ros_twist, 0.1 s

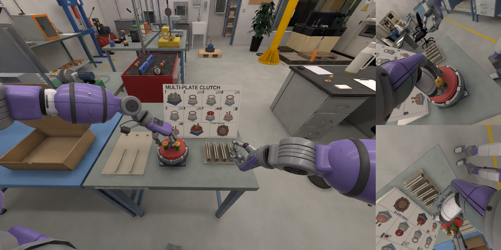R 409 -91 1020, 75 57 -33, -36 -6 -93, 14, tips 14 23 124, 24 50 125, 7 52 125, -10 43 56. L 391 201 981, -1 1 -100, -26 97 1, 28, tips 15 -25 125, 24 -68 125, 7 -68 125, -10 -40 64. Base. Head 14 45. Camera 83 20 1437, 69 17 -70, 24 -97 0

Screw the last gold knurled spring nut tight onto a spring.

right_twist: {linear: {x: 0.000, y: 0.000, z: 0.000}, angular: {x: 0.00, y: 0.00, z: 0.00}}
right_gripper: {position: 0.014}
right_thumb: {thumb_x: 0.000, thumb_y: 0.000, thumb_z: 0.000}
right_index: {index_x: 0.000, index_y: 0.000, index_z: 0.000}
right_middle: {middle_x: 0.000, middle_y: 0.000, middle_z: 0.000}
right_ring: {ring_x: 0.000, ring_y: 0.000, ring_z: 0.000}
left_twist: {linear: {x: 0.000, y: -0.004, z: 0.001}, angular: {x: -0.02, y: -0.03, z: 1.00}}
left_gripper: {position: 0.028}
left_thumb: {thumb_x: 0.000, thumb_y: 0.000, thumb_z: 0.000}
left_index: {index_x: 0.000, index_y: 0.000, index_z: 0.000}
left_middle: {middle_x: 0.000, middle_y: 0.000, middle_z: 0.000}
left_ring: {ring_x: 0.000, ring_y: 0.003, ring_z: 0.009}
cmd_vel: {linear: {x: 0.000, y: 0.000}, angular: {z: 0.00}}
head: {pan: 0.00, tilt: 0.00}
